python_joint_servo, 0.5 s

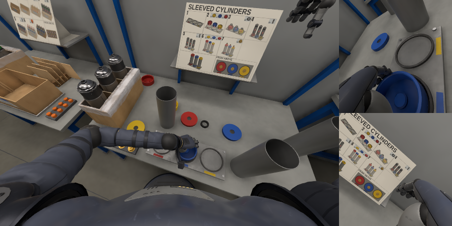R joints 124 63 -81 99 83 -102 47, 499 -359 1289, 0 0 -100, 97 -26 0, 96, tips 15 -12 123, 21 106 124, 4 106 125, -13 107 122, -28 104 102. L joints 47 19 -97 107 26 -50 30, 323 -100 743, 1 0 -100, -34 94 -1, 96, tips 16 16 120, 21 -112 120, 4 -109 124, -13 -105 122, -28 -104 103. Torso joints 702. Base. Head 0 55. Camera 122 0 1402, 57 0 -82, 0 -100 0
right.servo_j([2.170, 1.105, -1.420, 1.731, 1.445, -1.781, 0.812])
right.gripper.move(0.096)
right.move_thumb(0.015, -0.012, 0.123)
right.move_index(0.021, 0.106, 0.124)
right.move_middle(0.004, 0.106, 0.125)
right.move_ring(-0.013, 0.107, 0.122)
right.move_little(-0.028, 0.104, 0.102)
left.servo_j([0.820, 0.325, -1.686, 1.861, 0.462, -0.881, 0.524])
left.gripper.move(0.096)
left.move_thumb(0.016, 0.016, 0.120)
left.move_index(0.021, -0.112, 0.120)
left.move_middle(0.004, -0.109, 0.124)
left.move_ring(-0.013, -0.105, 0.122)
left.move_little(-0.028, -0.104, 0.103)
torso.move(0.702)
base.move(0.000, 0.000, 0.000)
head.move(-0.001, 0.960)

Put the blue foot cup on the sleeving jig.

right.servo_j([2.170, 1.104, -1.420, 1.730, 1.445, -1.782, 0.811])
left.servo_j([0.818, 0.328, -1.684, 1.867, 0.457, -0.883, 0.525])
left.move_thumb(0.013, 0.009, 0.122)
left.move_index(0.020, -0.108, 0.121)
left.move_middle(0.005, -0.098, 0.126)
left.move_ring(-0.012, -0.103, 0.122)
left.move_little(-0.028, -0.104, 0.102)
